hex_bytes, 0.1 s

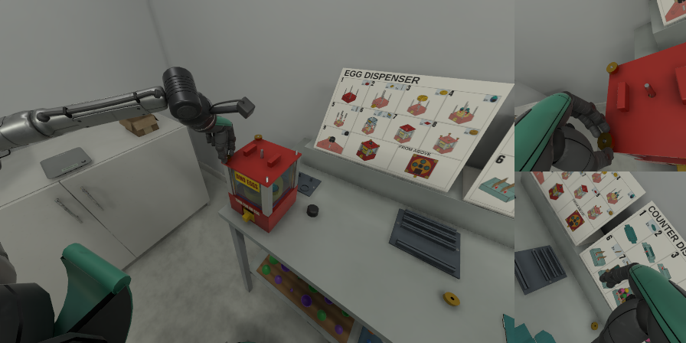R 571 228 99, -1 100 0, 16 1 99, 96, tips 15 -12 123, 24 106 124, 6 106 126, -10 41 66, -22 39 60. L -98 288 413, -2 100 1, -17 0 -99, 20, tips 14 -30 124, 24 -64 125, 7 -65 126, -10 -40 66, -22 -39 59. Base. Head 25 34. Camera 1315, -3 65 76, 100 5 0

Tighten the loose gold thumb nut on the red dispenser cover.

8008008008008008000128008008008008008008008008008008008008008008008057F87FC7EF7F77EDF528077BD7E17FE8267F47F38197EC8028017DE8088017E2800800800800800
